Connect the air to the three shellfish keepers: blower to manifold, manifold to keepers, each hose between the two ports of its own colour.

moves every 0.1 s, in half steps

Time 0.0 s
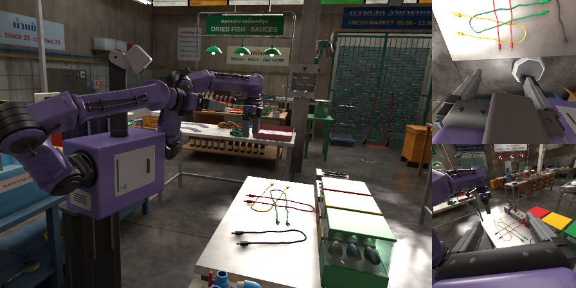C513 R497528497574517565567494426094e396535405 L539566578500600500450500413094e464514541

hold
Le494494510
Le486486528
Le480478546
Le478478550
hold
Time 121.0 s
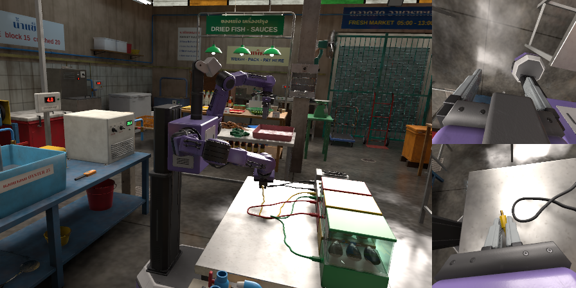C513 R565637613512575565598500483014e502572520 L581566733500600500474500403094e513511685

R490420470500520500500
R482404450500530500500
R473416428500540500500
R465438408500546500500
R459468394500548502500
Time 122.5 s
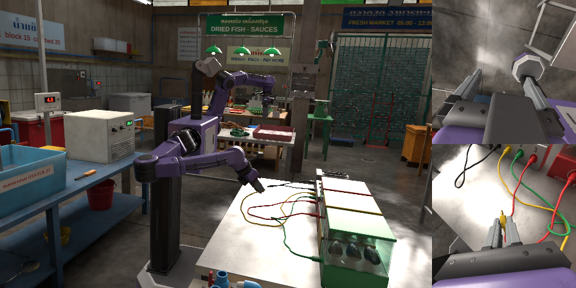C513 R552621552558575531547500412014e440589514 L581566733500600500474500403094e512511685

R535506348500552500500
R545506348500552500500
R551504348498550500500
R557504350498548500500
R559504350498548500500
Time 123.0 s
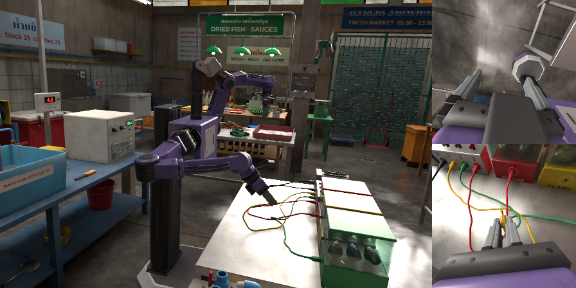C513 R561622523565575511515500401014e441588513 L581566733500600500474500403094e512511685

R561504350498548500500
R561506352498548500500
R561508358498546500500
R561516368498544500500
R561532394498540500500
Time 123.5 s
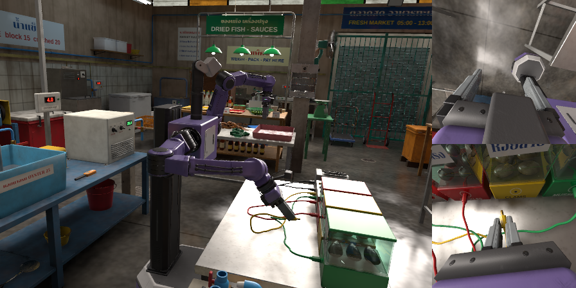C513 R573623495565575490485500401014e452581510 L581566733500600500474500403094e512511685

R559546424498532500500
R552544454498522498500
R546532472498514498500
R532518486
hold
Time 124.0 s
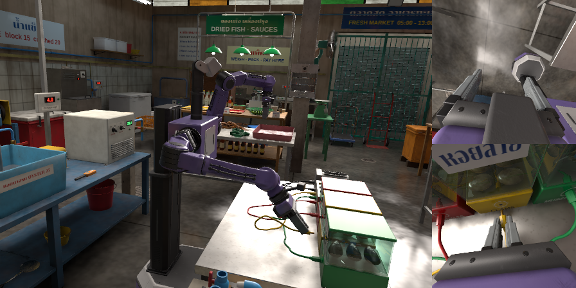C513 R582630487564575481472500404014e465575509 L581566733500600500474500403094e512511685

hold
hold
hold
hold
hold
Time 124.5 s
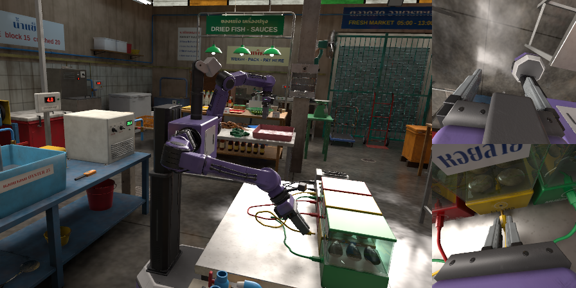C513 R583630487564575481472500404014e466574509 L581566733500600500474500403094e512511685

hold
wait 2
R504502500500502500500
R506502500500504500500
R508502500500508500500
R508502500
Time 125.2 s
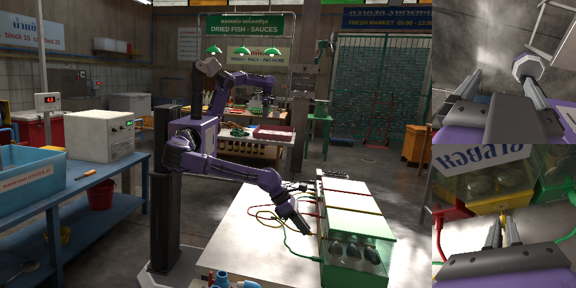C513 R583631487563575480469500405014e467574509 L581566733500600500474500403094e512511685

R510500498500506498500
R510500498
R514498496
R518498494
R526498490
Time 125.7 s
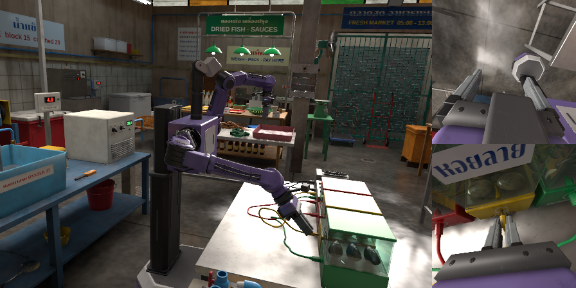C513 R586630486563574478467500405014e469573509 L581566733500600500474500403094e512511685

R532498488500500498500
R536498488
R538498486498500496500
R534498486
hold
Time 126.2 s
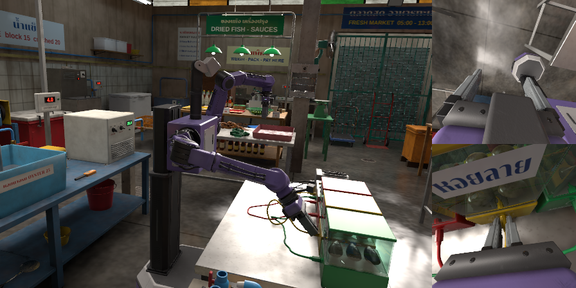C513 R589630485563575479468501405014e475572510 L580566734500600500474500403094e512511685

R524500488
R522502490 L506502498
R510502494498500496500
R496502500498500498500
R492502502
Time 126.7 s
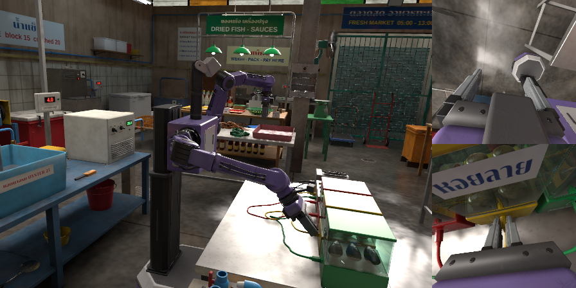C513 R590630485563575479468500405014e474572510 L580566734500600500474500403094e512511685

R492502500 L506502498
hold
hold
R494502500 L500500498
R494502500500502502500
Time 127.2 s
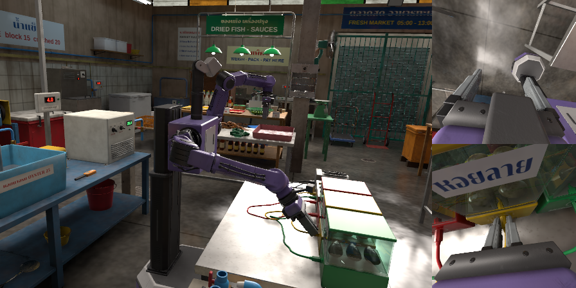C513 R589630485564574479468500405014e473572510 L581566734500600500474500403094e513511685

hold
hold
hold
R492502500502502502516
hold
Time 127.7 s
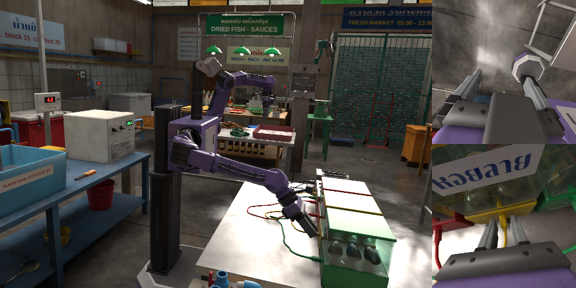C513 R589631485563575478467500405030e473572510 L581566733500600500474500403094e512511685

hold
R502500502500500500500 L500500502
R502498502500498500505
R496488504 L500500502
R484474506500500500505
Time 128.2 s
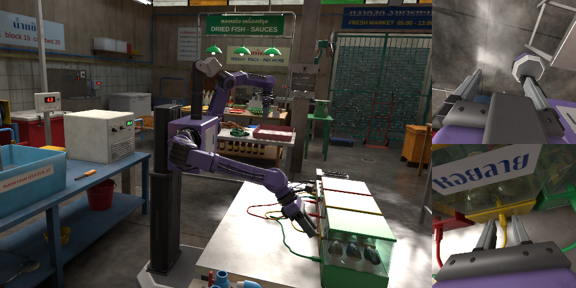C513 R588630486563575479468500405040e472572510 L581566733500600500474500403094e512511685

R474460510
R466450512500500500510
R456434516
R448420518500500500509
R440408522
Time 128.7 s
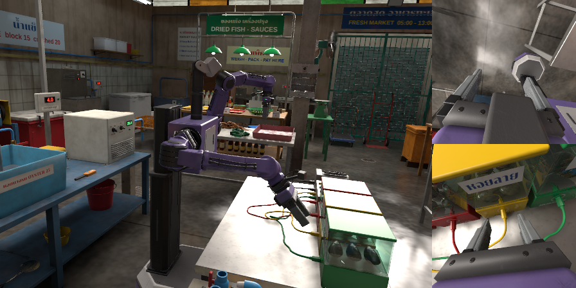C513 R581618488563574479468500405059e464573509 L581566733500600500474500403094e512511685

R436402522500500500508
R438404522
R444412520500500500504
R454428516
R464444514
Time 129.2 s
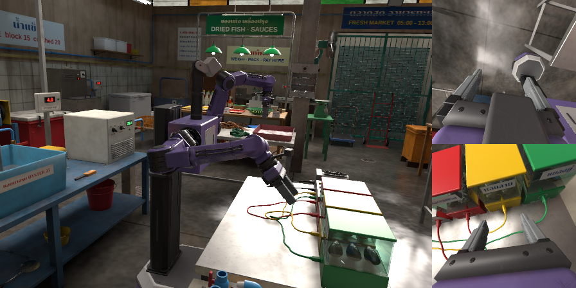C513 R570601492564574478468500405071e453578510 L581566733500600500474500403094e512511685

R478464508500500502500
hold
R496494502
hold
hold
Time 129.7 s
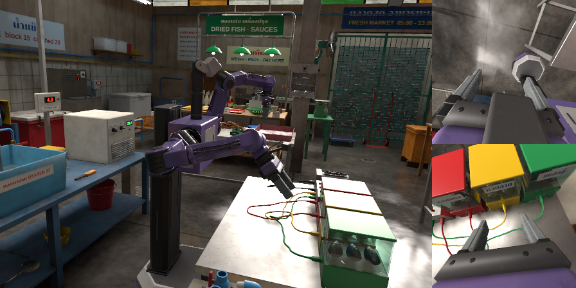C513 R567598493563575478468500405071e452579510 L581566733500600500474500403094e512511685

hold
hold
hold
hold
hold
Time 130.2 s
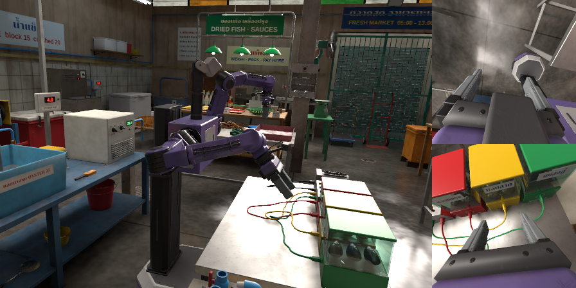C513 R567598493563575478468500405071e452579510 L581566733500600500474500403094e512511685

done
